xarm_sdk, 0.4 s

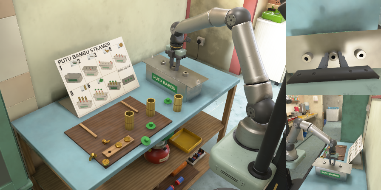R 588 -114 128, 0 0 -100, -100 6 0, 31. Camera -256 1012 896, 57 -59 -57, -71 -70 2
arm.set_servo_cartesian([588.0, -114.0, 128.0, -179.7, 0.1, -93.3])
arm.set_gripper_position(237)

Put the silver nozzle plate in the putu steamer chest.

arm.set_servo_cartesian([557.8, -114.2, 129.5, -179.7, 0.1, -93.3])
arm.set_gripper_position(158)
